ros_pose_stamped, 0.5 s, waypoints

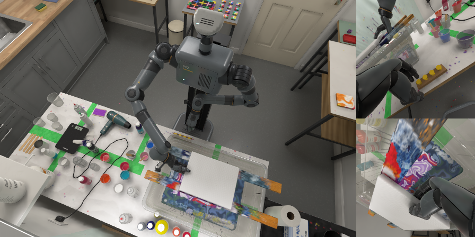R 563 147 231, -8 100 0, 0 0 -100, 15, tips 17 30 124, 25 60 125, 6 62 125, -14 60 122. L 237 29 118, 0 0 -100, -100 -10 0, 38, tips 17 -20 124, 26 -74 125, 6 -74 125, -13 -40 67. Base. Camera 804 178 1365, -42 -18 -89, -41 91 1
right_pose: {position: {x: 0.5627, y: 0.1470, z: 0.2314}, orientation: {x: -0.705, y: -0.030, z: 0.028, w: 0.708}}
right_gripper: {position: 0.0148}
right_thumb: {thumb_x: 0.0171, thumb_y: 0.0299, thumb_z: 0.1241}
right_index: {index_x: 0.0247, index_y: 0.0603, index_z: 0.1254}
right_middle: {middle_x: 0.0056, middle_y: 0.0622, middle_z: 0.1249}
right_ring: {ring_x: -0.0137, ring_y: 0.0601, ring_z: 0.1217}
left_pose: {position: {x: 0.2372, y: 0.0285, z: 0.1176}, orientation: {x: 0.740, y: -0.673, z: 0.003, w: 0.001}}
left_gripper: {position: 0.0379}
left_thumb: {thumb_x: 0.0168, thumb_y: -0.0195, thumb_z: 0.1237}
left_index: {index_x: 0.0260, index_y: -0.0738, index_z: 0.1249}
left_middle: {middle_x: 0.0056, middle_y: -0.0740, middle_z: 0.1245}
left_ring: {ring_x: -0.0131, ring_y: -0.0402, ring_z: 0.0667}
base: {forward: 0.0000, left: 0.0000, turn_left: 0.000}

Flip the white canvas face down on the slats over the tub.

right_pose: {position: {x: 0.5619, y: 0.1477, z: 0.2472}, orientation: {x: -0.707, y: -0.040, z: 0.018, w: 0.706}}
right_gripper: {position: 0.0000}
right_thumb: {thumb_x: 0.0260, thumb_y: 0.0839, thumb_z: 0.0879}
right_index: {index_x: 0.0216, index_y: 0.0278, index_z: 0.1063}
right_middle: {middle_x: 0.0056, middle_y: 0.0427, middle_z: 0.1157}
right_ring: {ring_x: -0.0127, ring_y: 0.0500, ring_z: 0.1176}
left_pose: {position: {x: 0.2373, y: 0.0285, z: 0.1178}, orientation: {x: 0.740, y: -0.673, z: 0.003, w: 0.001}}
left_thumb: {thumb_x: 0.0168, thumb_y: -0.0194, thumb_z: 0.1236}
left_index: {index_x: 0.0260, index_y: -0.0733, index_z: 0.1248}
left_middle: {middle_x: 0.0056, middle_y: -0.0737, middle_z: 0.1246}
left_ring: {ring_x: -0.0131, ring_y: -0.0399, ring_z: 0.0670}
